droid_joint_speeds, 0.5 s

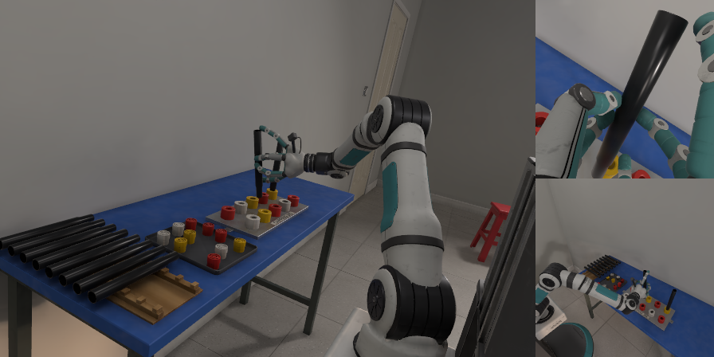R joints 57 32 90 93 67 -6, 618 -443 194, 96 20 -17, 12 -90 -41, 66, tips 0 -18 146, 97 -32 140, 11 17 148, -50 68 147, -17 -6 147. Torso joints 424. Base. Camera 46 652 475, 42 -87 -26, -87 -47 17

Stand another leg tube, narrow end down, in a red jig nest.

[0.10, 0.50, -0.64, 0.27, 0.04, 0.40, 0.68, 0.000, 0.000, 0.000, 0.000, 0.000, 0.000, 0.000, 0.000, 0.000, 0.000, 0.000, 0.000, 0.000, 0.000, 0.000, 0.000, 0.000, 0.000, 0.000]
